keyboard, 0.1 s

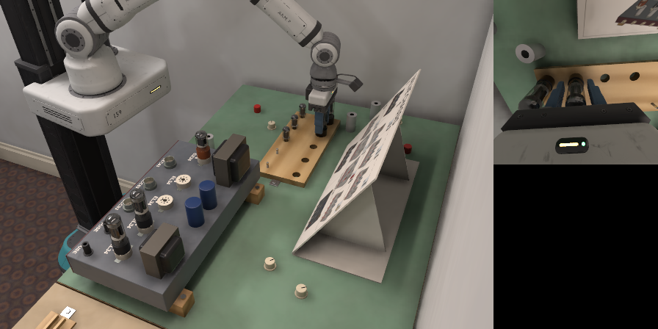R 168 745 1096, 0 100 1, -42 1 -91, 44. Base. Camera 795, -3 62 78, 100 6 0

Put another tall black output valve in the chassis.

> x40
